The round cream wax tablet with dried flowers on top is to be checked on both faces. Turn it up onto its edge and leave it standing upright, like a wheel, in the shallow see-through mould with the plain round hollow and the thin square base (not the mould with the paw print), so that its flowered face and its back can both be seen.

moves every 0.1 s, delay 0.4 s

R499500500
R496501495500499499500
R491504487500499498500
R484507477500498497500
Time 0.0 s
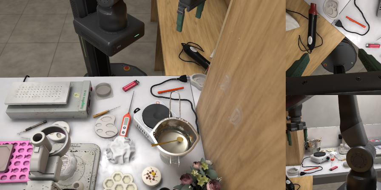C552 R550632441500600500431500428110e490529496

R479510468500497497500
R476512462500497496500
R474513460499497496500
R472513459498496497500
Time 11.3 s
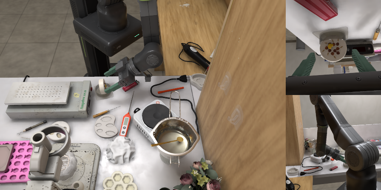C552 R470680410419558491512500401082e511559445

R505488501
hold
hold
hold
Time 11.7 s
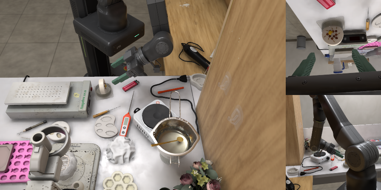C552 R477668411419558491512500401082e511552454

hold
hold
hold
R499500500
hold
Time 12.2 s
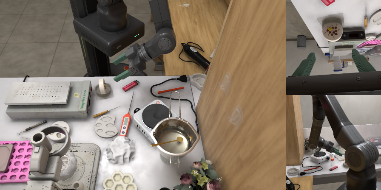C552 R478667411419558491511500401082e511551454

hold
hold
hold
hold
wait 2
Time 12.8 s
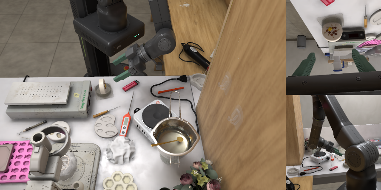C552 R478667411419558491511500401082e511552454

hold
hold
hold
hold
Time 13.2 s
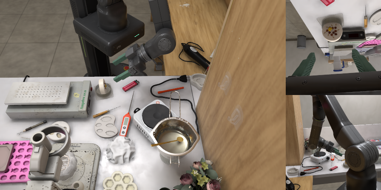C552 R478667411419558491511500401082e511552454

hold
hold
hold
hold
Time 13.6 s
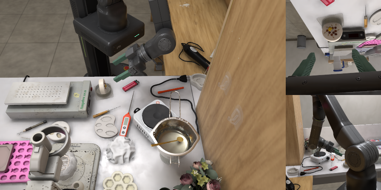C552 R478667411419558491511500401082e511552454

done
